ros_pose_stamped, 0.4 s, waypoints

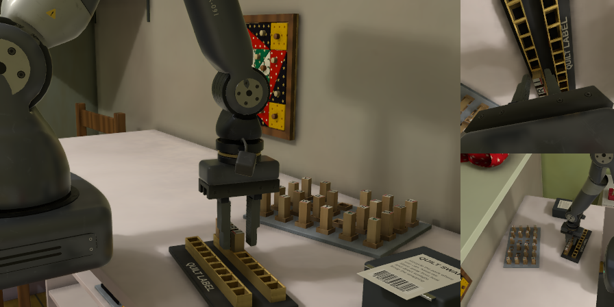R 360 -77 48, 0 1 -100, -98 19 0, 32. Base. Camera -77 -730 351, 53 82 -21, 84 -54 1
pose: {position: {x: 0.3602, y: -0.0768, z: 0.0483}, orientation: {x: -0.635, y: 0.773, z: 0.003, w: 0.002}}
gripper: {position: 0.0319}
base: {forward: 0.0000, left: 0.0000, turn_left: 0.000}

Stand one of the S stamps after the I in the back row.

pose: {position: {x: 0.3629, y: -0.0740, z: 0.0716}, orientation: {x: -0.628, y: 0.778, z: 0.003, w: 0.001}}
base: {forward: -0.0002, left: 0.0002, turn_left: 0.000}
